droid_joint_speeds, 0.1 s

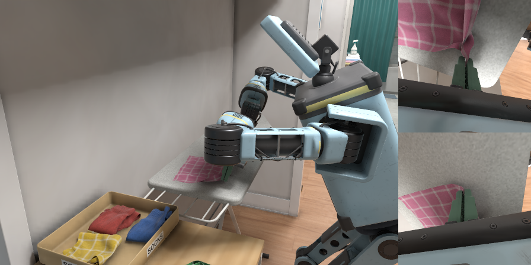R joints 128 34 -109 128 -104 77 11, 417 -125 921, 25 -3 -97, -96 9 -25, 2. L joints 121 34 -102 129 73 -80 1, 412 106 922, 26 -3 -96, -96 9 -26, 2. Torso joints 418. Base. Camera 179 1155 1466, 29 -90 -33, -95 -30 -1

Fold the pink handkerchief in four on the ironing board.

[-0.06, -0.02, -0.03, 0.13, -0.10, 0.02, 0.17, 0.95, -0.06, 0.01, -0.04, 0.16, -0.11, -0.03, 0.16, 1.00, 0.000, 0.000, 0.000, 0.00]
